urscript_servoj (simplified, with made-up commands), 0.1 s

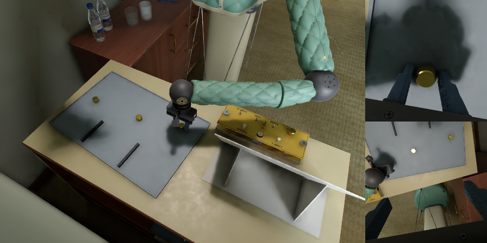R joints 115 35 -94 101 -69 96 -113, 736 -81 1365, 0 0 -100, 0 -100 0, 110. L joints 49 41 -66 106 59 -93 61, 713 167 844, 0 0 -100, 7 -100 0, 38. Torso joints 773. Camera 1184 457 1660, -49 -30 -82, -53 85 1
right: servoj([2.0052, 0.6096, -1.6458, 1.7658, -1.1956, 1.6714, -1.9799])
right: rq_move(0)
left: servoj([0.8555, 0.7106, -1.1488, 1.8414, 1.0351, -1.6208, 1.0668])
left: rq_move(166)
set_torso([0.773])

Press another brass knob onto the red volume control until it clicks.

left: servoj([0.8553, 0.7112, -1.1484, 1.8417, 1.0360, -1.6211, 1.0666])
left: rq_move(254)
